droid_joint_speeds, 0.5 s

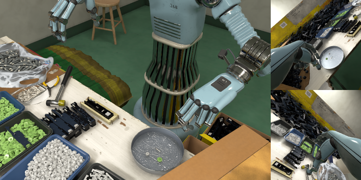R joints 103 45 -55 104 55 -98 74, 612 7 319, 0 0 -100, 100 0 0, 108, tips 16 23 126, 25 155 127, 7 155 127, -11 156 122, -28 156 103. L joints 17 54 26 106 68 -77 -12, 548 395 136, 2 -1 -100, -95 30 -2, 24, tips 16 -68 128, 26 -108 127, 6 -108 127, -10 -63 72, -21 -61 63. Torso joints 259. Camera 998 556 626, -58 -49 -64, -65 76 1

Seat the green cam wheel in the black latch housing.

[0.00, 0.00, 0.00, 0.00, 0.00, 0.00, 0.00, 0.00, 0.000, 0.000, 0.000, 0.000, 0.000, 0.000, 0.000, 0.000, 0.000, 0.000, 0.000, 0.000, 0.000, 0.000, 0.000, 0.29, -0.13, -0.28, -0.41, 0.00, 0.14, -0.38, 0.81, 0.000, -0.003, 0.001, 0.000, 0.000, 0.000, 0.000, 0.000, 0.000, 0.000, 0.000, 0.000, 0.000, 0.000, 0.000, 0.001]
